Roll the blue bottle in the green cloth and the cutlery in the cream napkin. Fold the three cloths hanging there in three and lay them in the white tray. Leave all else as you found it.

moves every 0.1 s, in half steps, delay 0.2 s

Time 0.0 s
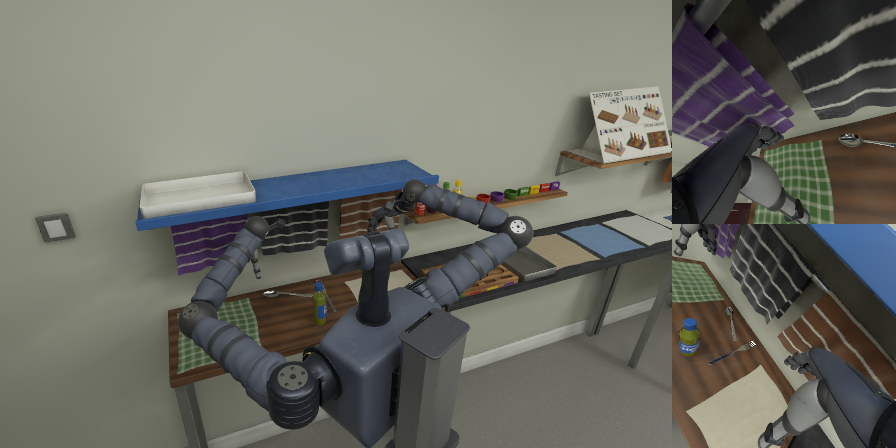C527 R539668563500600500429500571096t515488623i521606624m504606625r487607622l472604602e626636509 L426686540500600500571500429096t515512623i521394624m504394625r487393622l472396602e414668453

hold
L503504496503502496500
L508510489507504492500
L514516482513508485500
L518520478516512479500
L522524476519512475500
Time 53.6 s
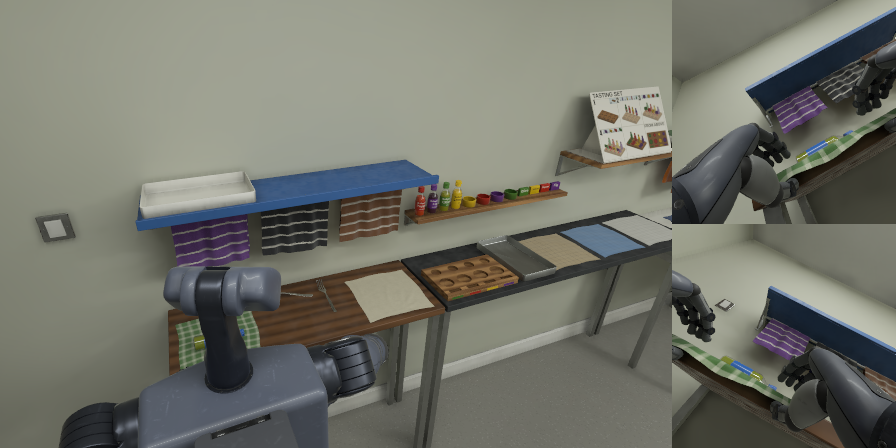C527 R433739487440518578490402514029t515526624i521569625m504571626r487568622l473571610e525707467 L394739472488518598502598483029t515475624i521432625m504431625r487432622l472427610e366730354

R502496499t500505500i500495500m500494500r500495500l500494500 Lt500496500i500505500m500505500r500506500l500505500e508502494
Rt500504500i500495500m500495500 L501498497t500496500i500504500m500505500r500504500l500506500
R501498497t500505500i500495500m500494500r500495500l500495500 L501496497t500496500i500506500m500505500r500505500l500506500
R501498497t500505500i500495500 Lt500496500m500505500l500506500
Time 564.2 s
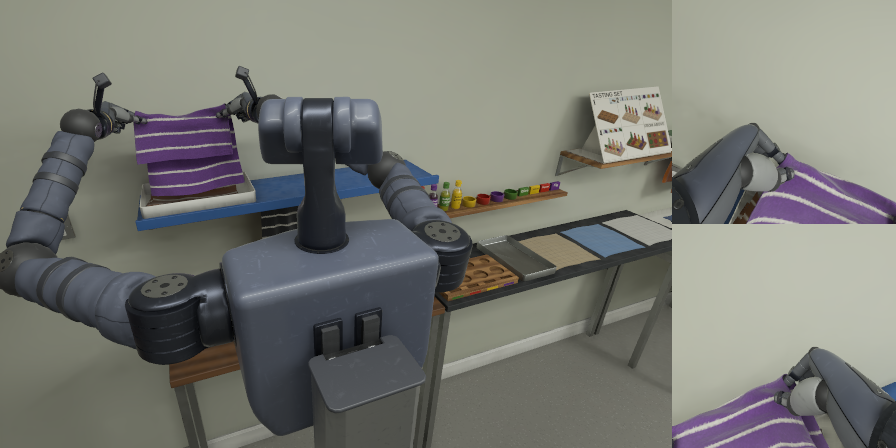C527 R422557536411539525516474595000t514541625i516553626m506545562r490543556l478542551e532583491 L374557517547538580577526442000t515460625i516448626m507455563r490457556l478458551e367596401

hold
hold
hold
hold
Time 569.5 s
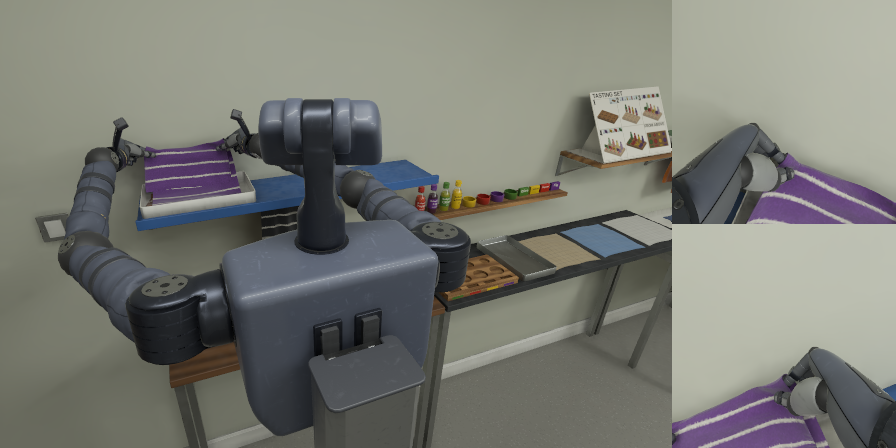C527 R410588563413542525516477596000t514541625i516553626m506545562r490543556l478542551e515593486 L362589546547543577577523441000t515460625i516448626m507455563r490457556l478458551e380601422

R504502494 L505500488498502501500
R504504489499500498500 L505502482
R506506486498500496500 L507506479
R507508483500500496500 L507508479496500502500
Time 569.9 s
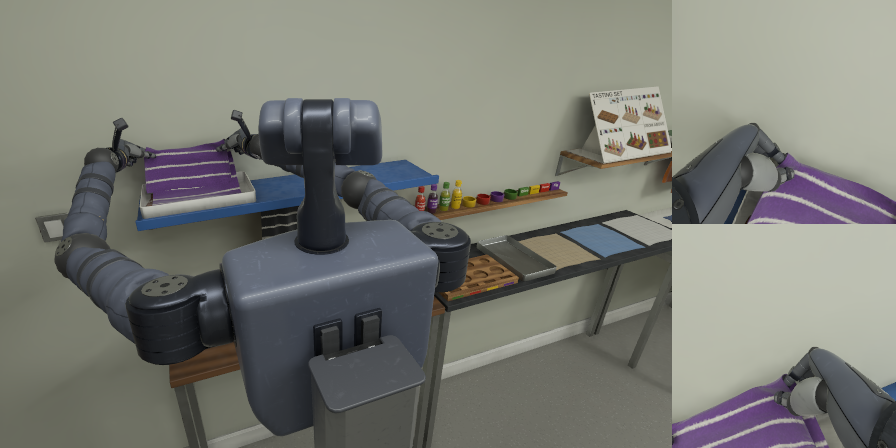C527 R411589562413542525516477596000t514541625i516553626m506545562r490543556l478542551e516594487 L362589544547543577577523440000t515460625i516448626m507455563r490457556l478458551e379602420

R507510483500500496500 L510510479
R507512483498500496500 L510510479496500502500
R507514483497500495500 L508514480495500503500
R507514483497500495500 L507512483495502503500
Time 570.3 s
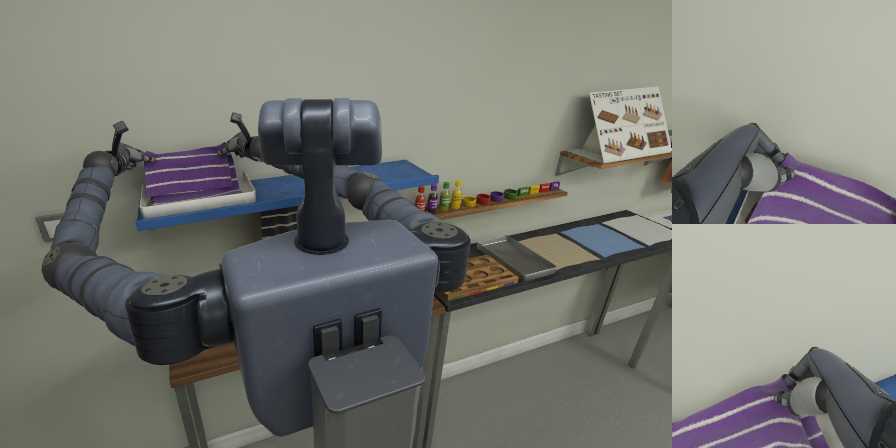C527 R412591559414545525516477596000t514541625i516553626m506545562r490543556l478542551e519595488 L364591540547545576576523440000t515460625i516448626m507455563r490457556l478458551e376604415

R507514483497500495500 L507514483495502503500
R506514481497498495500 L507514483495500503500
R506514481496498493500 L507514483495502503500
R508514485496498493500 L507514483492502502500
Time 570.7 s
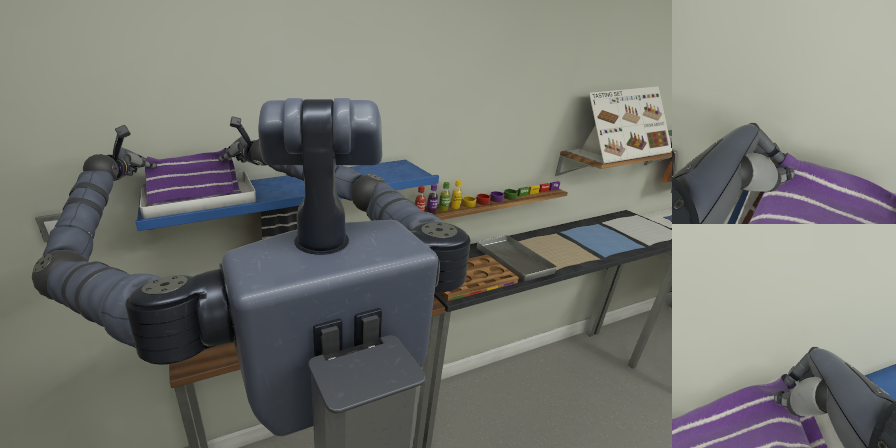C527 R413594555416549524515478596000t514541625i516553626m506545562r490543556l478542551e522597489 L365594536546549574576522438000t515460625i516448626m507455563r490457556l478458551e374606411

R508514485496498493500 L507516483492502502500
R505516484496498493500e513496503 L508516485493502504500
R506516486496498493500 L506516486493502504500
R505510488497500495500 L504510489494502501500
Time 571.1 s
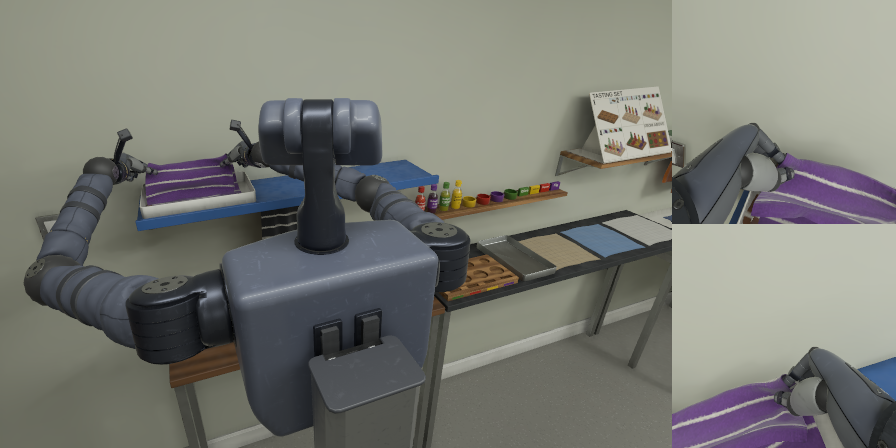C527 R415598551418554521512480597000t514541625i516553626m506545562r490543556l478542551e524598490 L367598532546554571575520436000t515460625i516448626m507455563r490457556l478458551e372607408

R503506492498500496500 L503508492496500500500
R501504497 L503502496498500501500
R502502499
hold
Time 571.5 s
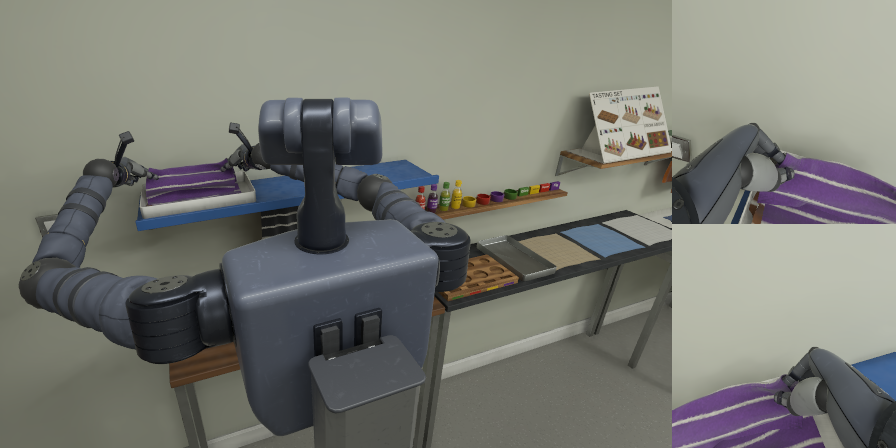C527 R416600549420557520511481598000t514541625i516553626m506545562r490543556l478542551e526597490 L368600530546557568574518435000t515460625i516448626m507455563r490457556l478458551e371607406

hold
R501494502501500502500 L498494501502500499500
R499488503 L496490504504500498500
R496484506502500504500 L495486509504498500500
R495482509503500505500 L495482512506498499500
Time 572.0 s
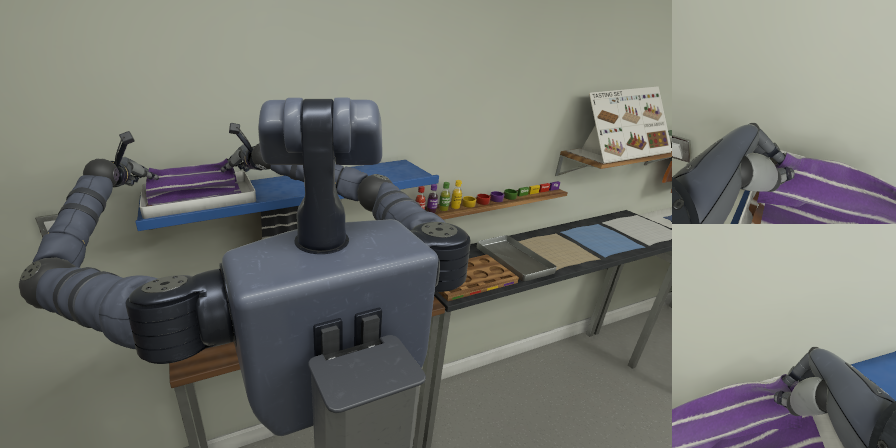C527 R416600549420557520511481598000t514541625i516553626m506545562r490543556l478542551e526598490 L368600530546557568574518435000t515460625i516448626m507455563r490457556l478458551e371607406

R497482513504502507500 L495482513508498498500
R497482513504502507500 L495482516508498498500
R497484513504502507500 L494482514505498497500
R497482513504500507500 L494482514505498497500
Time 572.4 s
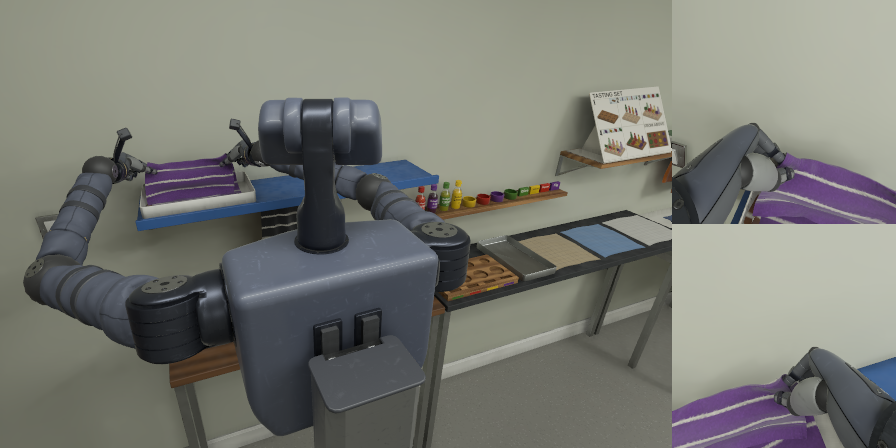C527 R415597551418554521512480597000t514541625i516553626m506545562r490543556l478542551e525597490 L367597532546554571575520437000t515460625i516448626m507455563r490457556l478458551e372606408

R495484513503500505500 L495484516508498498500
R494484514503500505500 L493486517508500498500
R495484516503500505500 L493486517506500499500
R495486518504500504500 L493484517506500499500
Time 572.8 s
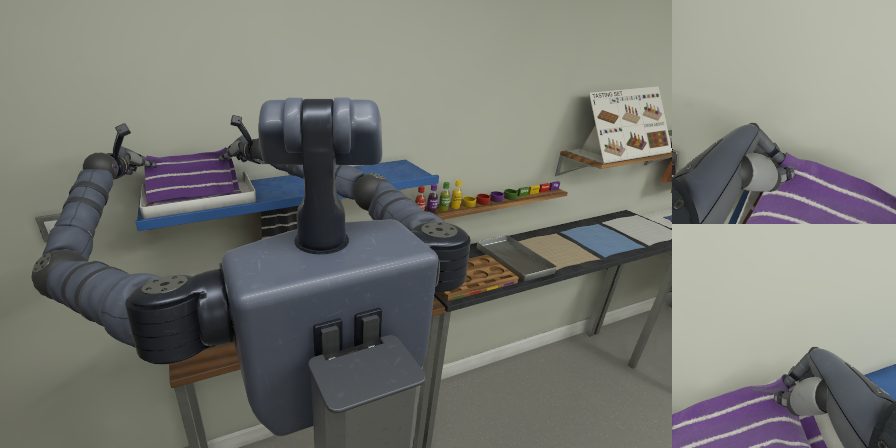C527 R414592554416549523514478597000t514541625i516553626m506545562r490543556l478542551e523596489 L365592537546548575576523439000t515460625i516448626m507455563r490457556l478458551e374605412

R494486519504500504500 L493486517
R494488519503500505500 L493488517504500498500
R494490519503500505500 L494488519506502499500
R492490520503498505500 L492490520506502499500
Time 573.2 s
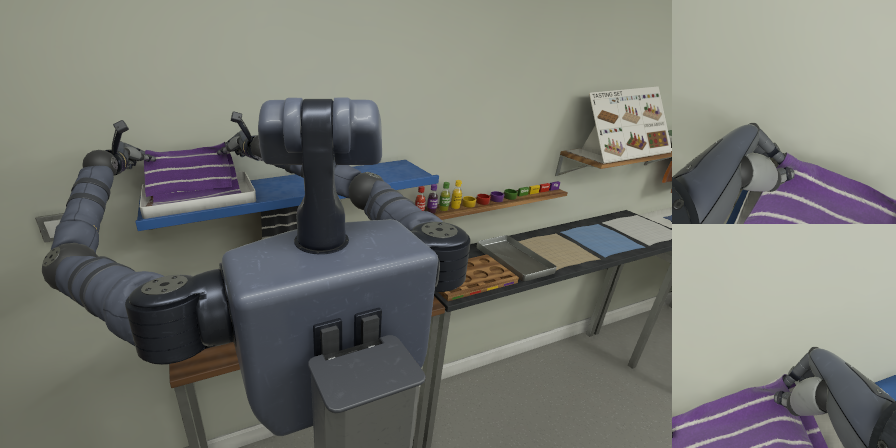C527 R413590557414546524514476596000t514541625i516553626m506545562r490543556l478542551e520595488 L364590540546545576576524440000t515460625i516448626m507455563r490457556l478458551e376604416

R490492521 L490492521
R493494521 L490494521
R495496516 L495496516
R498496510 L498498510
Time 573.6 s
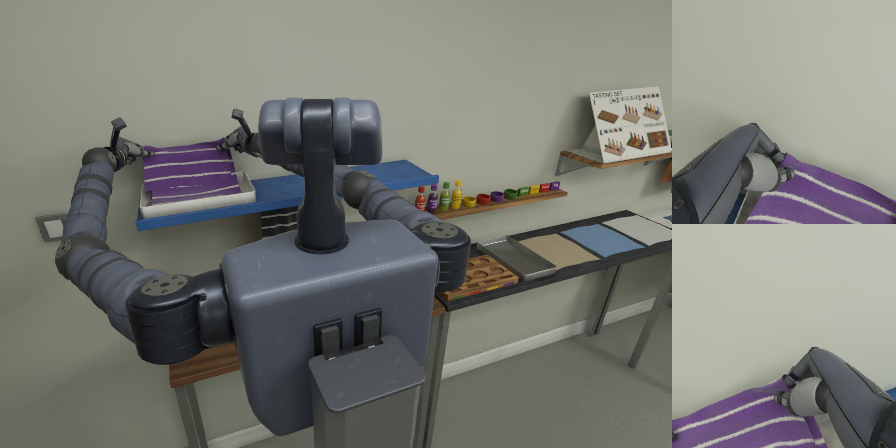C527 R410587563412542524514475596000t514541625i516553626m506545562r490543556l478542551e516594487 L362587545548542577575526439000t515460625i516448626m507455563r490457556l478458551e380602421

hold
L500498500
R500500500 L500498500
hold
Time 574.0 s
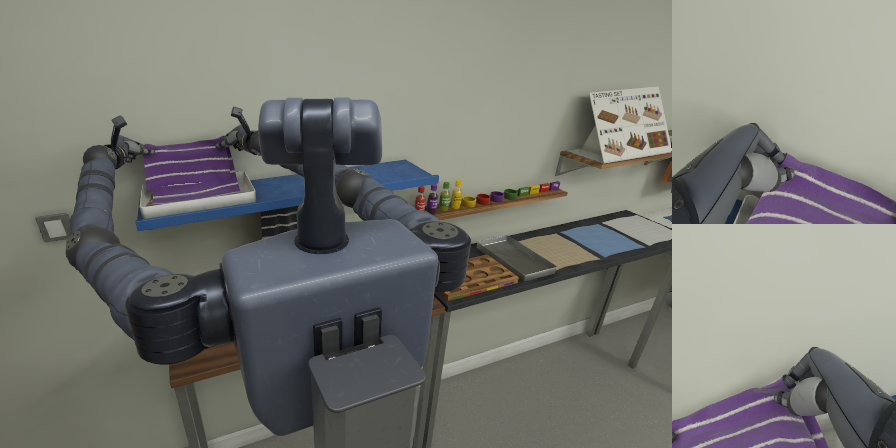C527 R410586565412542524514475596000t514541625i516553626m506545562r490543556l478542551e512592485 L361587547548542577575525439000t515460625i516448626m507455563r490457556l478458551e383600424

hold
hold
hold
hold
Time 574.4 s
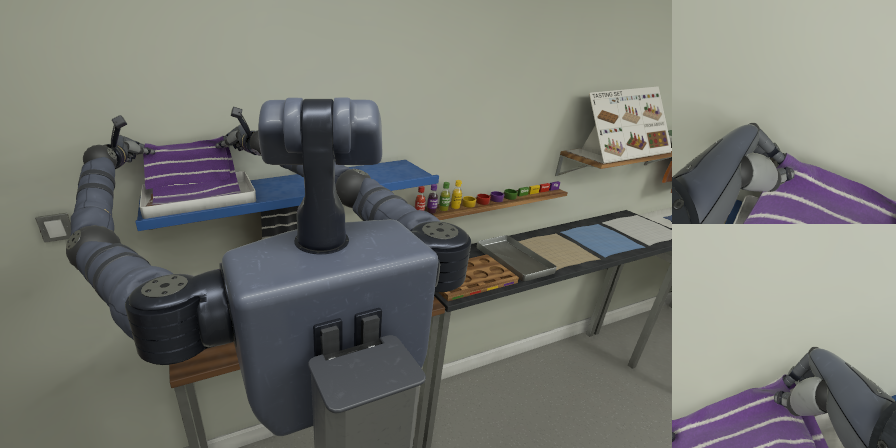C527 R410587565412542524514475596000t514541625i516553626m506545562r490543556l478542551e512592485 L361587548548542577575526440000t515460625i516448626m507455563r490457556l478458551e383599425

hold
hold
hold
hold
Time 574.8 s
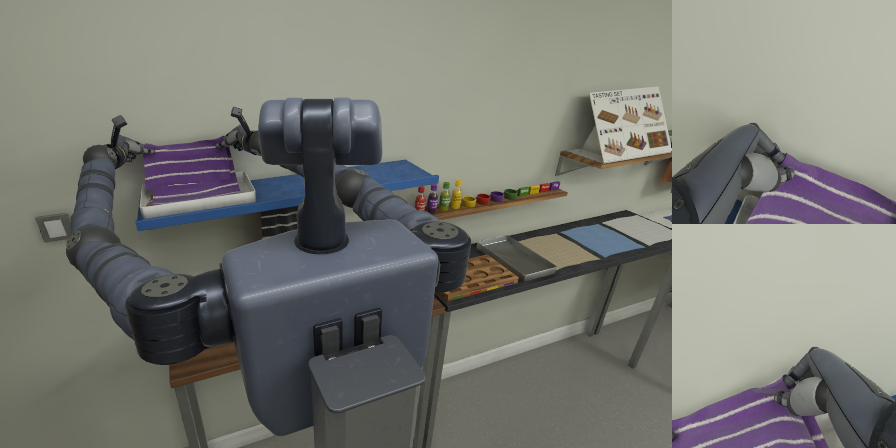C527 R410587565412542524514475596000t514541625i516553626m506545562r490543556l478542551e512592485 L361587548548542577575526440000t515460625i516448626m507455563r490457556l478458551e383599425

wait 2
R501502502 L500502500
R499506503 L500506500
R496510506 L499510503
R497514508502502499500 L497512504502498499500
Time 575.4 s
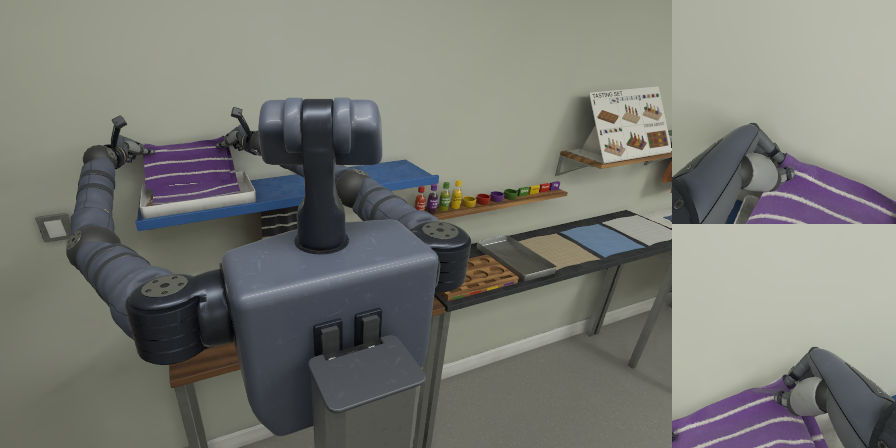C527 R410587565412542524514475596000t514541625i516553626m506545562r490543556l478542551e512592485 L361587548548542577575526440000t515460625i516448626m507455563r490457556l478458551e383600425

R496514506503502501500 L497514504
R499514507503500501500 L499514503503500501500
R498514505503500501500 L500512504504500503500
R497514504504500503500 L498514505504500503500
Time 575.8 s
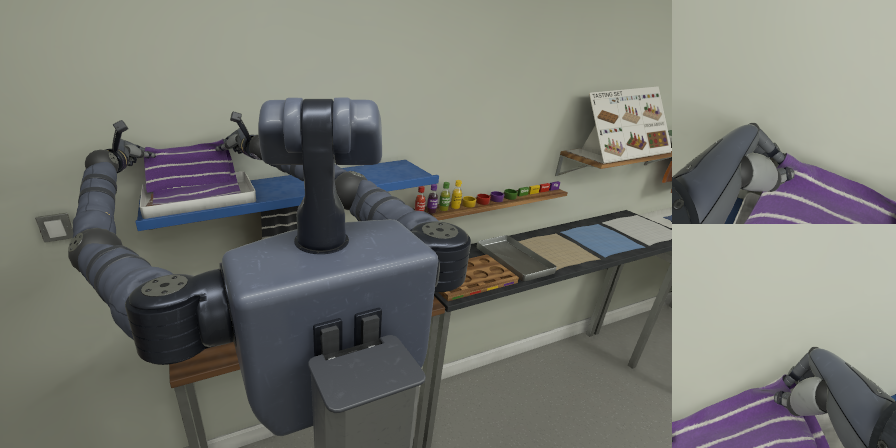C527 R409590567412541525515474595000t514541625i516553626m506545562r490543556l478542551e510593484 L360590548547541578576526440000t515460625i516448626m507455563r490457556l478458551e383601425

R499510503504500503500 L499512503503500501500
R501506502503500501500 L501508502503500501500
hold
R500502500
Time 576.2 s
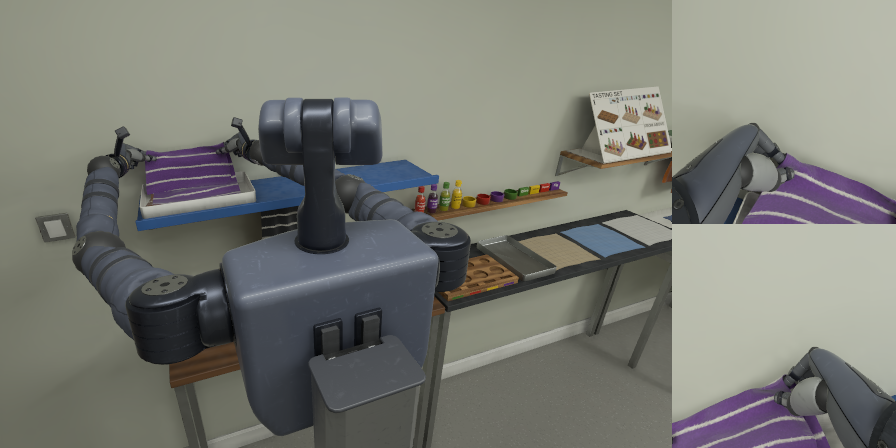C527 R408592568412540526515472595000t514541625i516553626m506545562r490543556l478542551e509595484 L360593549547540579576528441000t515460625i516448626m507455563r490457556l478458551e384603426

hold
hold
R502498499
hold
hold
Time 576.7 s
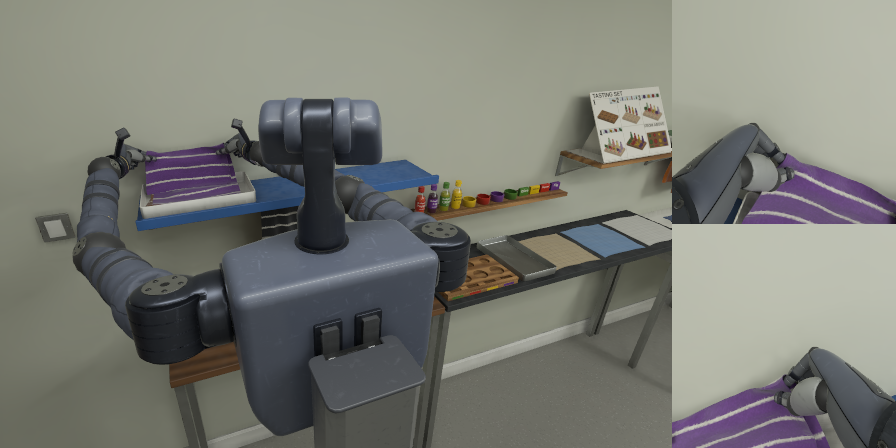C527 R408593568412540526515471595000t514541625i516553626m506545562r490543556l478542551e509596484 L360593549547540579576529441000t515460625i516448626m507455563r490457556l478458551e384604426

hold
hold
R502498495 L502498495
R505496491499500498500e515494508 L505496491497500499500e487496487
R506494486496500497500 L506494486495500498500
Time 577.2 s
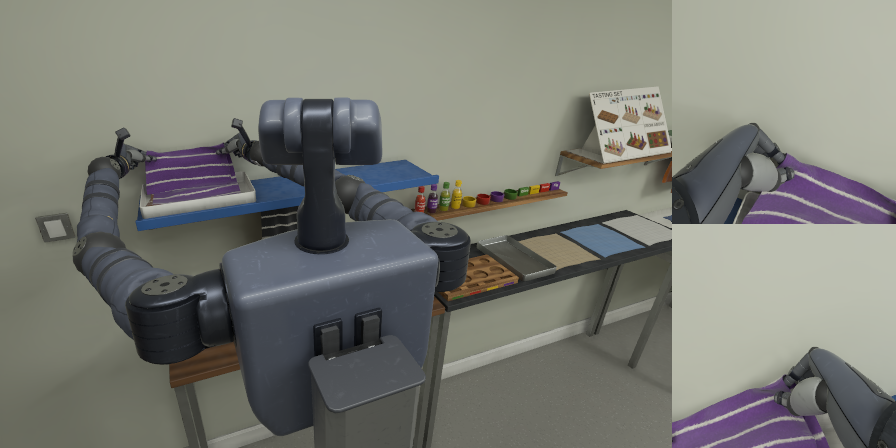C527 R408593568412540526515471595000t514541625i516553626m506545562r490543556l478542551e509596484 L360593549547540579575529441000t515460625i516448626m507455563r490457556l478458551e384604426

R509490482496500497500 L506490481496500500500
R509492478496500497500 L507494479496500500500
R510496479496500496500 L510498479494500501500
R508498480496500496500 L510498479494500501500
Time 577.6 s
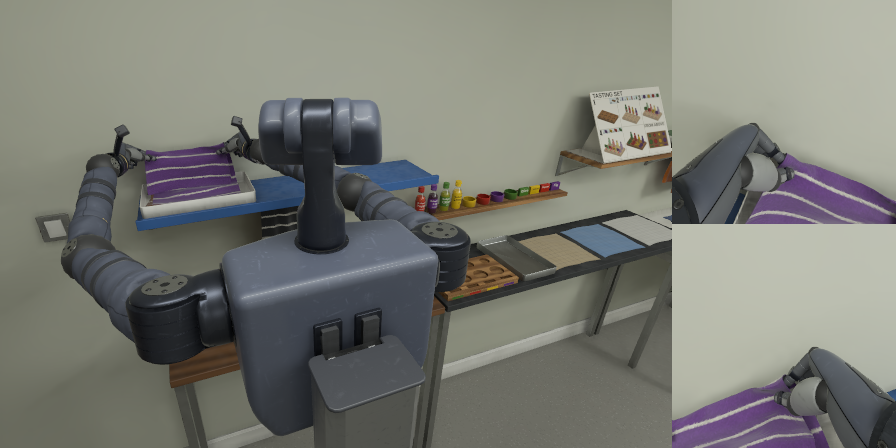C527 R410591565413542525515473595000t514541625i516553626m506545562r490543556l478542551e513595486 L361591546547542578576527440000t515460625i516448626m507455563r490457556l478458551e381603422

R508498480497500495500 L510500479494502501500
R507500479497500495500 L507500479494502501500
R508500480496498496500 L507500479494502501500
R510500479496498496500 L510500479494502501500
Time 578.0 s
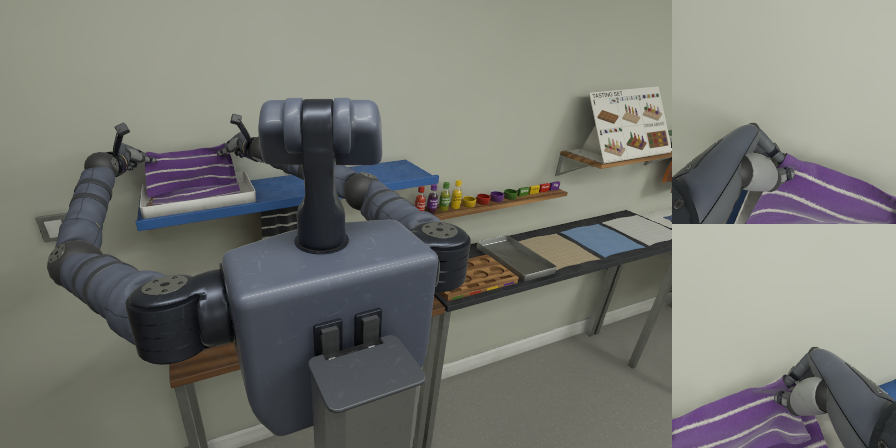C527 R411591560414546524514475596000t514541625i516553626m506545562r490543556l478542551e518595487 L363592542547546576575524439000t515460625i516448626m507455563r490457556l478458551e377604417

R510502479496500493500 L510502479494500501500
R508504480496500493500 L508504480494500501500
R506506481497498495500 L508506480492502502500
R506508481497498495500 L506508481493502504500
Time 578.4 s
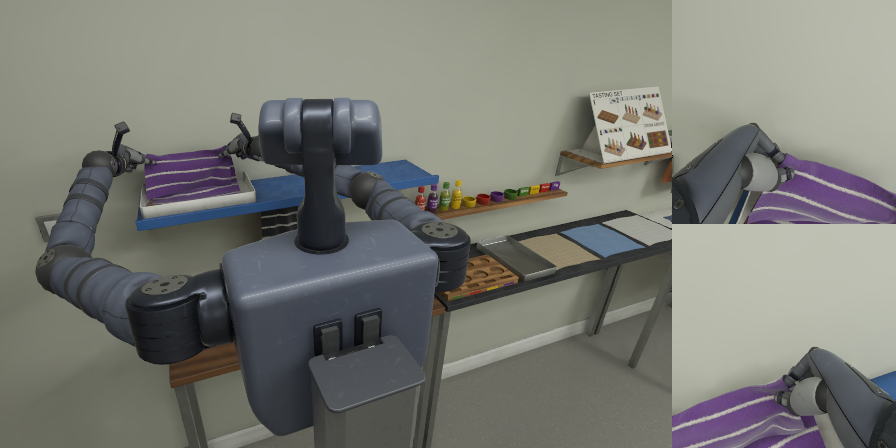C527 R413592556416550523513478597000t514541625i516553626m506545562r490543556l478542551e521595489 L365592537547549574575522438000t515460625i516448626m507455563r490457556l478458551e374604413

R507510483496500493500 L507508483495500503500
R507506488497500495500 L505506488496500502500
R505504491e509492505 L505504491496500502500
Re505492502
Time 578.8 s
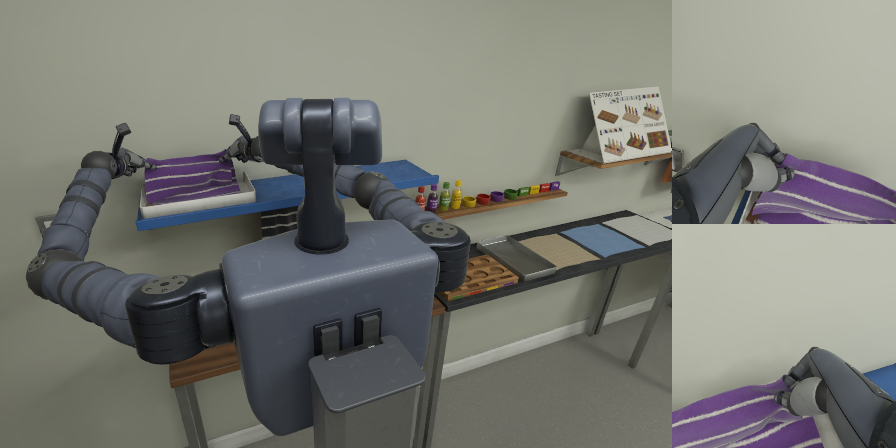C527 R415594552419554521511479597000t514541625i516553626m506545562r490543556l478542551e524596490 L366594533546554571574521436000t515460625i516448626m507455563r490457556l478458551e372604410

hold
hold
hold
hold
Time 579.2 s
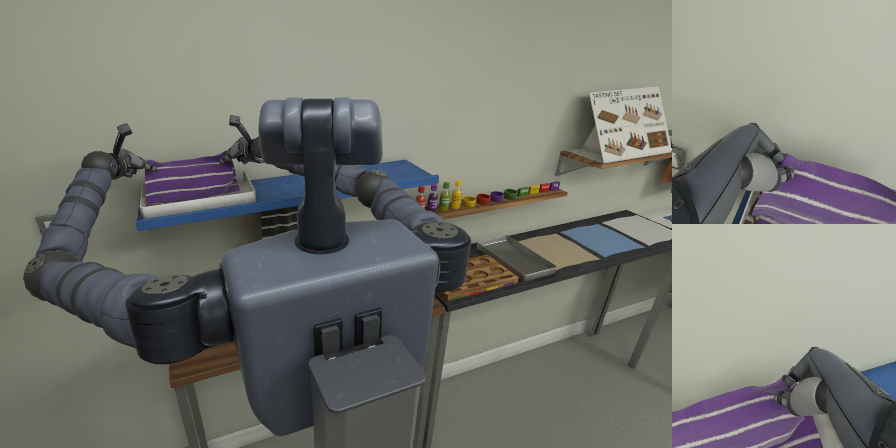C527 R415594551419554521511479597000t514541625i516553626m506545562r490543556l478542551e525595490 L367594533545555570574520436000t515460625i516448626m507455563r490457556l478458551e372604409

hold
hold
hold
R500500500499500498500
hold
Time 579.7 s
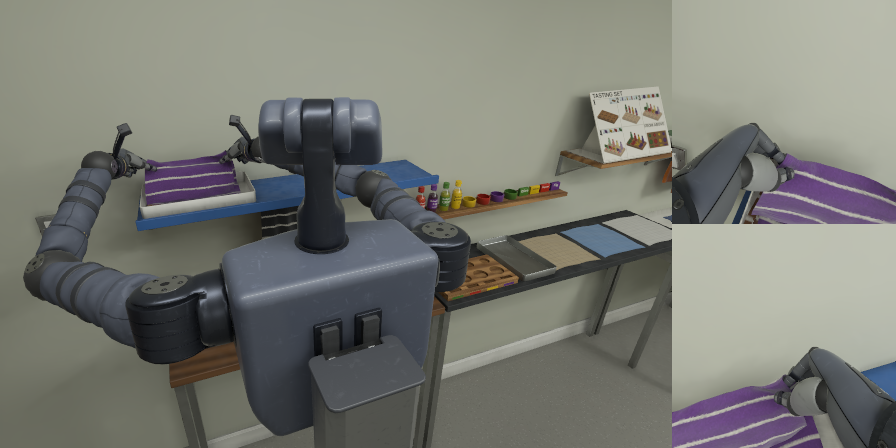C527 R415594551419554521511479597000t514541625i516553626m506545562r490543556l478542551e525595490 L367594533546555570574520436000t515460625i516448626m507455563r490457556l478458551e372604409

R502498499500500500500
R500498500 L500498500
R500496504501500502500 L498496505502500499500
R496492511502500504500 L496492511504500498500
R495490518503500505500 L495490516505500497500
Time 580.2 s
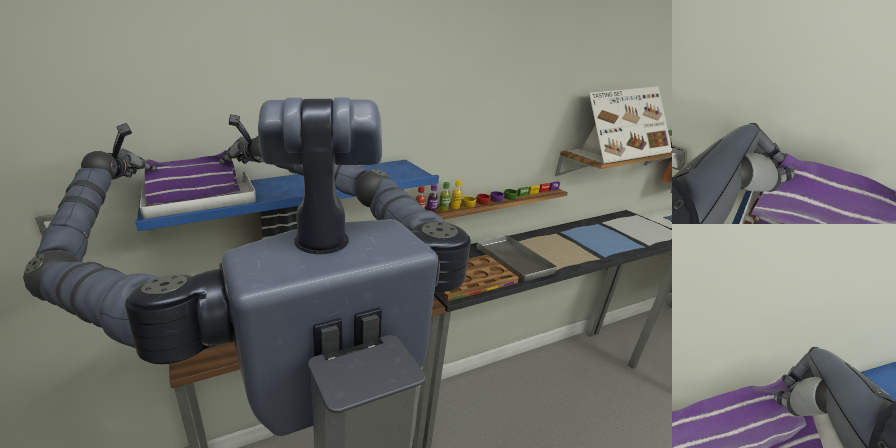C527 R415594551419555520511480597000t514541625i516553626m506545562r490543556l478542551e524594490 L367594533546555570574520436000t515460625i516448626m507455563r490457556l478458551e372604409

R493490521503500505500 L492490520505500497500
R491490522503500505500 L491492522505500497500
R491492522503500505500 L491492522508500498500e511492517
R491496522504500507500 L491494522508500498500
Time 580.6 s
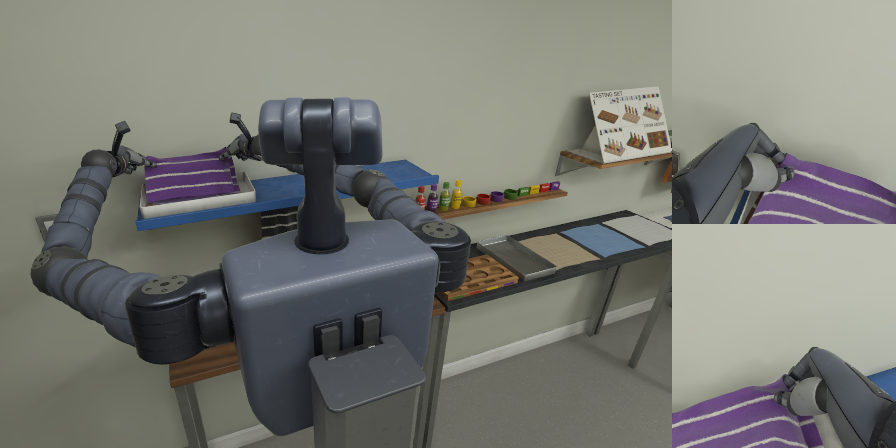C527 R414592555417552521511479597000t514541625i516553626m506545562r490543556l478542551e522594489 L365592536547552572574521437000t515460625i516448626m507455563r490457556l478458551e374604412

R492496524505502506500 L491496522508498498500
R492498524505502506500 L491498522508498498500
R491500522505500506500 L490500525509498500500
R492502524505500506500 L489500523509498500500
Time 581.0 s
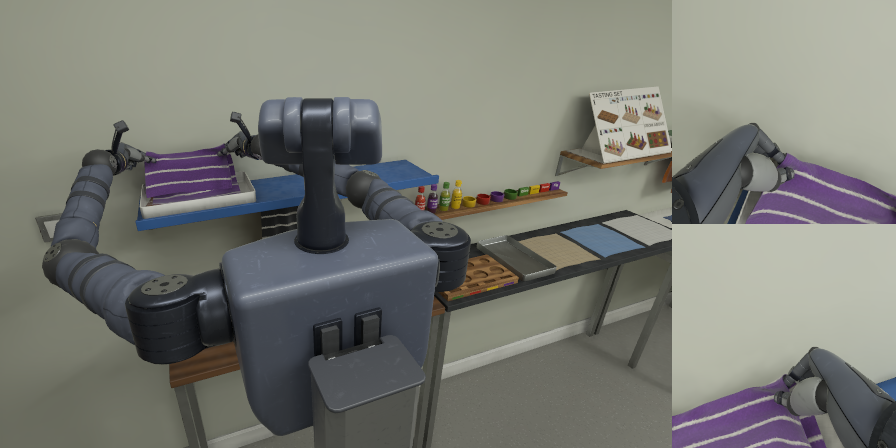C527 R412591560415548523513476596000t514541625i516553626m506545562r490543556l478542551e518594488 L363591541547547575575523438000t515460625i516448626m507455563r490457556l478458551e377603417

R492502524505502506500 L492502524508500498500
R492506524506502508500 L491506522508500498500
R492510520506502508500 L492508520511498499500
R495510513504502507500 L494510514
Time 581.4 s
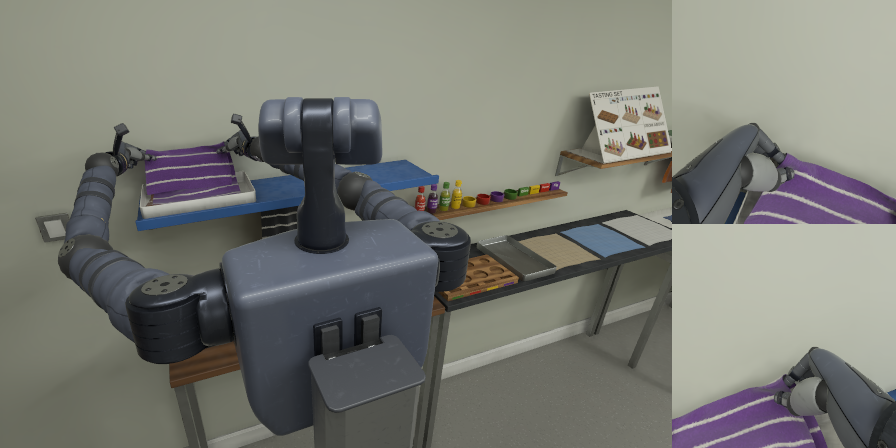C527 R410591565413543525514473595000t514541625i516553626m506545562r490543556l478542551e513594485 L361591547547542578575527440000t515460625i516448626m507455563r490457556l478458551e381603422

R497506508 L495508509504498498500
R499502503501500502500e497494499
hold
hold
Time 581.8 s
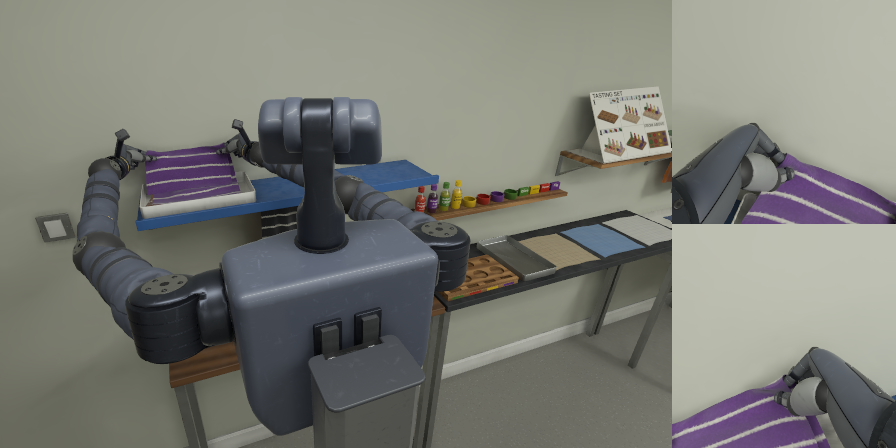C527 R408593569411538527516471594000t514541625i516553626m506545562r490543556l478542551e508596483 L360593550547537580576529442000t515460625i516448626m507455563r490457556l478458551e385603426

hold
R501502497 L501502497
R502504495 L503504496501500502500
R503504492 L505504491
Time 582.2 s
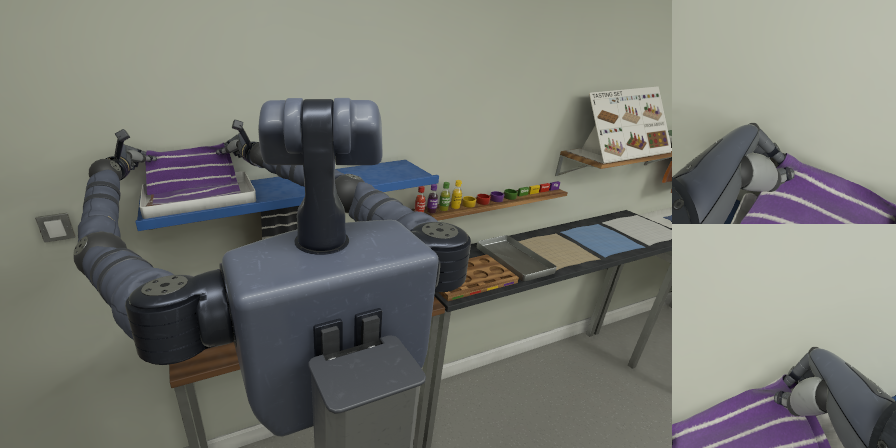C527 R408593569411537527516471594000t514541625i516553626m506545562r490543556l478542551e509595483 L360593550547537580576529442000t515460625i516448626m507455563r490457556l478458551e385604426

R505504488 L505504488498500501500
R507502488499500498500 L506504486496500502500
R506500486498500496500 L508500485495502503500
R506498486497500495500 L506498486494502501500
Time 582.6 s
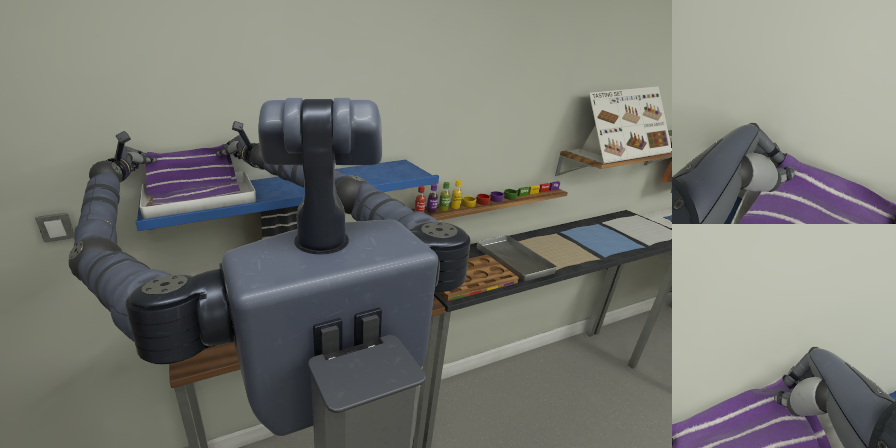C527 R409594567411537527516471594000t514541625i516553626m506545562r490543556l478542551e511597485 L360594549546537580576529442000t515460625i516448626m507455563r490457556l478458551e383605423

R505500487497500495500 L505498487494502501500
R504500489498498496500 L504500489
R504500494 L503500492498500501500
R503500496499500498500
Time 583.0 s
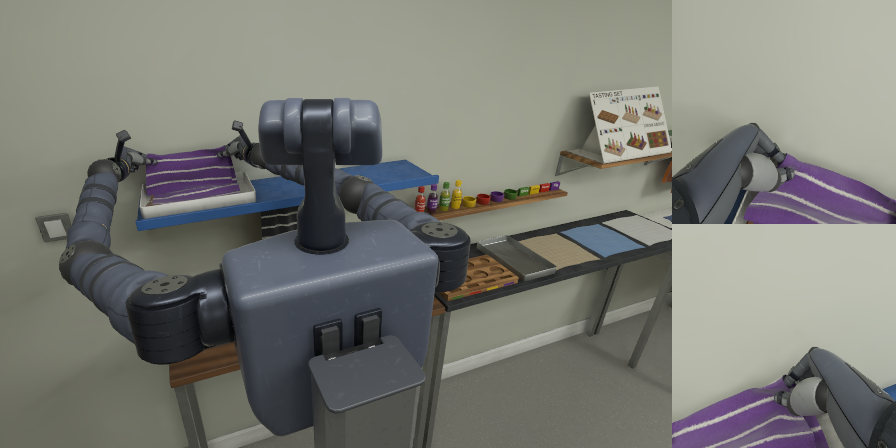C527 R410594564413541526516472595000t514541625i516553626m506545562r490543556l478542551e515597486 L362594546547541578575528440000t515460625i516448626m507455563r490457556l478458551e380606420

hold
R500498500
hold
hold
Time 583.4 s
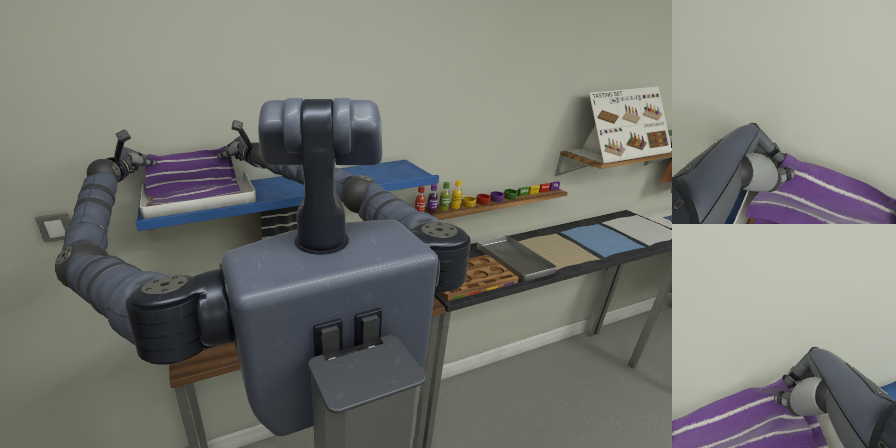C527 R410594564413542526515473595000t514541625i516553626m506545562r490543556l478542551e516597487 L362594545547542578575528440000t515460625i516448626m507455563r490457556l478458551e379606419

hold
R504500494499500498500 L502498495497500499500
R505500488496500497500 L504498489496500500500
R507498483496498496500 L507498483494500501500
R507496479496498493500 L510498479492500502500
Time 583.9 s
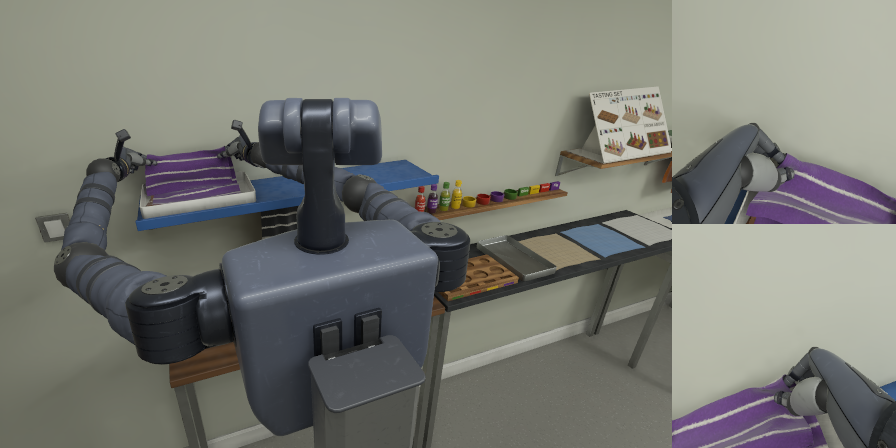C527 R410594563413543526515473595000t514541625i516553626m506545562r490543556l478542551e516597487 L362594544547543578575527440000t515460625i516448626m507455563r490457556l478458551e379606419

R509498478496498493500 L509498478492502502500e483490479
R509500478495498494500 L509498478492502502500
R509500478495500494500 L509500478491500500500
R508500480495500494500 L510504479492500502500
